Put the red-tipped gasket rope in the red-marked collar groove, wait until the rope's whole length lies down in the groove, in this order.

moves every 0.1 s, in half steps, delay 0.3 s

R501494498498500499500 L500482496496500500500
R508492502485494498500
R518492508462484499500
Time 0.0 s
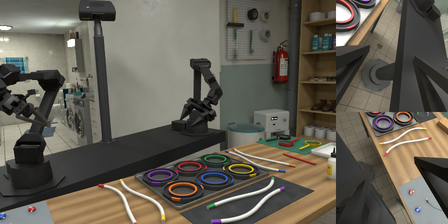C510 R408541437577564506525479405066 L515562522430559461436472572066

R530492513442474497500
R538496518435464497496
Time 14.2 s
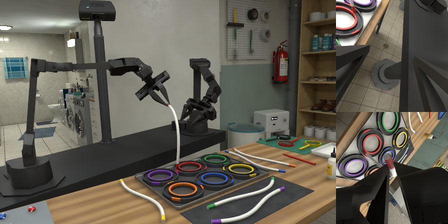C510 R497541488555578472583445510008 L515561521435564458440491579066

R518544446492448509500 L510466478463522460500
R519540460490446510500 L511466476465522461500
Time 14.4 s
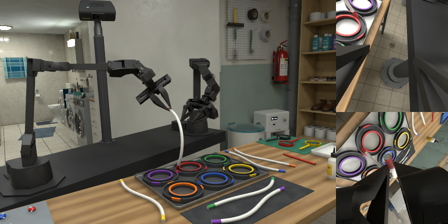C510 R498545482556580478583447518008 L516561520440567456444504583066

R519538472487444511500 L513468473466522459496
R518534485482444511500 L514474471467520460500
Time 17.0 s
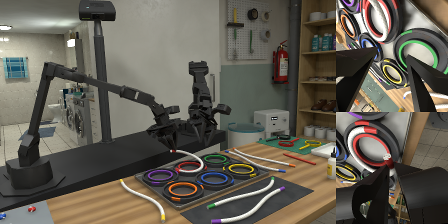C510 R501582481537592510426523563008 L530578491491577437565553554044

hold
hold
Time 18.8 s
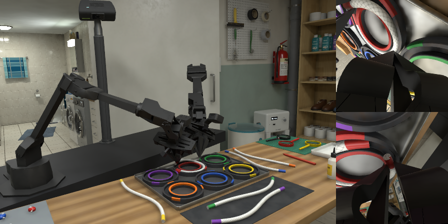C510 R504587479512580559418475551011 L524587484493573432577548543000

R519480490509500508500 L488480484
R518480489510500510500 L490476485
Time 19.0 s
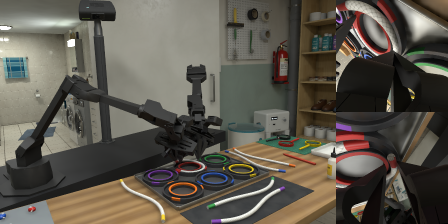C510 R505587480510579560419472551024 L523589484493573432577548543000

R514482492510500510500
R510482494508500507500
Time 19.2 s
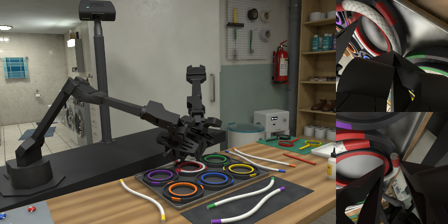C510 R506588479507578562419468550024 L523590483493573432577548543000

hold
hold
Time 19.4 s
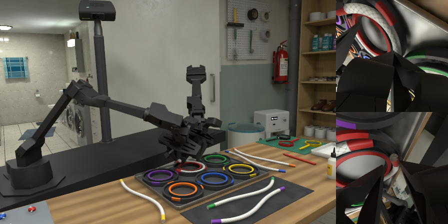C510 R506588479504577564420464549024 L523590483493573432577548543000

hold
R509480496503496495500
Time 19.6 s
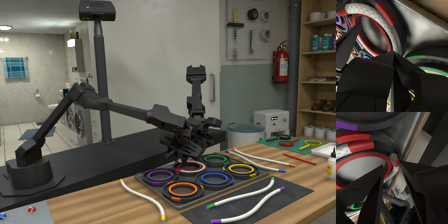C510 R506588479501576565422460547024 L523590483493573432577548543000

R507482495506492494500
R507486495507488495500
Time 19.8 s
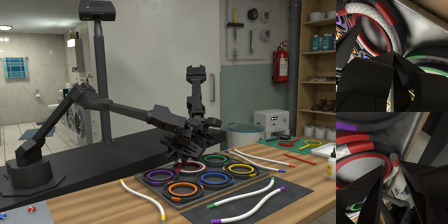C510 R506588479500576565422460547024 L523590483493573432577548543000

R507488495507488495500
R507490495507488495500
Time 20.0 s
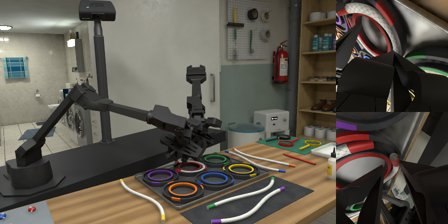C510 R506588479499575566421459545024 L523590483493573432577548543000

R509490496
R509488496505494496500
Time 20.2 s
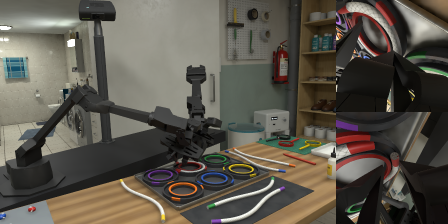C510 R506589479497574567420458542024 L523590483493573432577548543000

R510488494505496496500
hold
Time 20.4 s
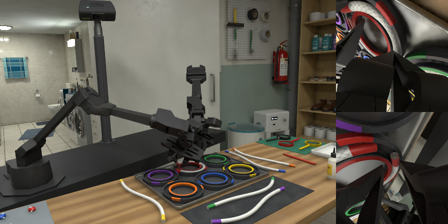C510 R506590479494573568419457539024 L523590483493573432577548543000

R510486494
hold
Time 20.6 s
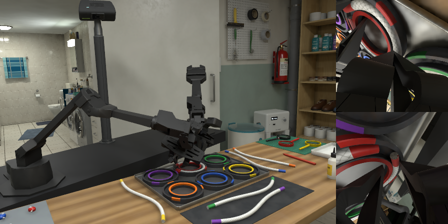C510 R506590479492572569418456537024 L523590483493573432577548543000

hold
hold
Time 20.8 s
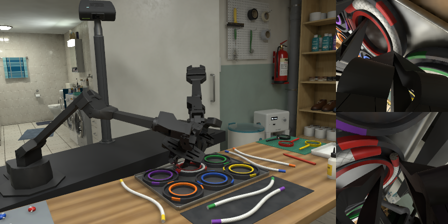C510 R506591479491571570418455536024 L523590483493573432577548543000

R509482496501500494503
hold
R507480495
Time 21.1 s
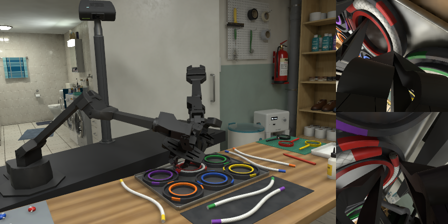C510 R506591479491571570418455536024 L523590483493573432577548543000

R507480495499502497500
R507476495
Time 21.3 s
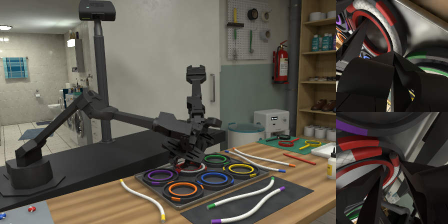C510 R506591479491571570418455535027 L523590483493573432577548543000

R506470497498502499500
R505464499498500499504
R504462500
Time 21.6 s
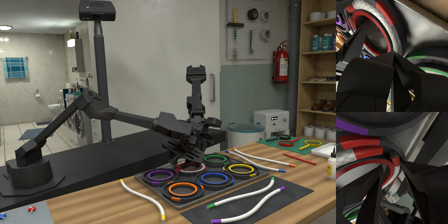C510 R506591479491571570418455535027 L523590483493573432577548543000

R503456502499498497500
R504448505
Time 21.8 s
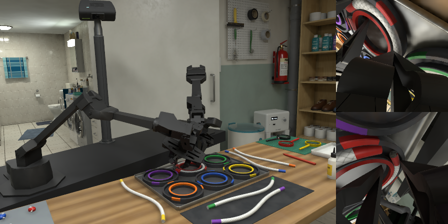C510 R506590479491571570419454536027 L523590483493573432577548542000

R506446506
R506450506499498495500
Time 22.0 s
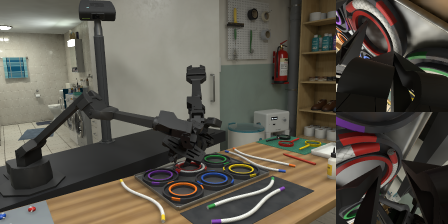C510 R506589479490571570419453536031 L523590483493573432577548542000

hold
hold
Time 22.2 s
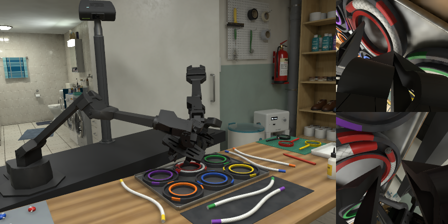C510 R505588479489571570420452536031 L523590483493573432577548542000

hold
R503452506497502489500 L494454487490500501500
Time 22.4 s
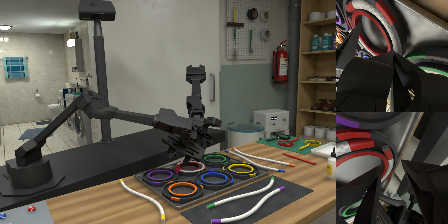C510 R505587479488571570420452536031 L523590483493573432577548542000

R501436505494504487503 L494432487489500503500
R494418506489508482500 L494418487
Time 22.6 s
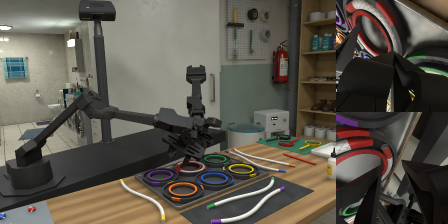C510 R505586479488571569420452536031 L523590483493573432577548542000

R489406507484510475511 L494402487487500502500
R482406508480512470500 L495390488
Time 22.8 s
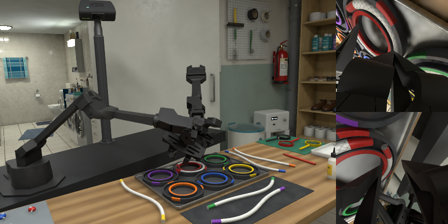C510 R505586478489571569420452537031 L523590483493573432577548543000

R473410507477516468509 L496386495488500500517
R463414504472520468500 L496388514495500501500
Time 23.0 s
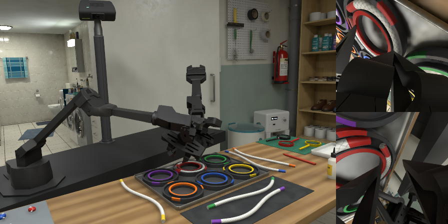C510 R505584478491573568420454539034 L523589483493573432576548543000

R452418503471524467507 L499390534500500500540
R444424500468526463500 L502388557503500499529
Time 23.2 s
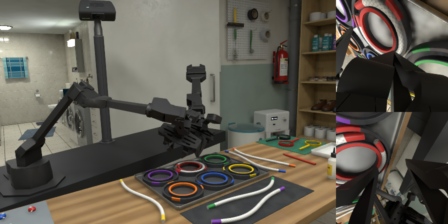C510 R503579478497576565420460544042 L523585483493573432577548543000

R438430499468526463500 L504394576505500499516
R438436496468524463500 L506406589505500499500
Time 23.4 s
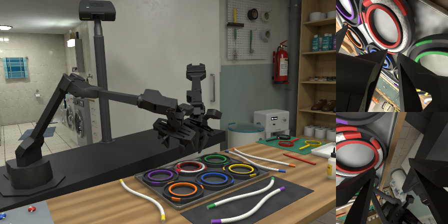C510 R500575478505580559420468550051 L523581484493573432577547544017

R439442495471522467500 L507416592505500499500
R443450495474518469500 L506430589504500500500
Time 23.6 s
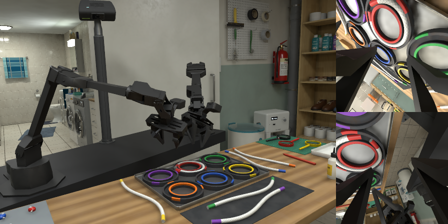C510 R496571478515584552422479558058 L523575488493575434577546545046

R449456496477516473503 L505442579503500499500
R464464498484510479500 L502454557
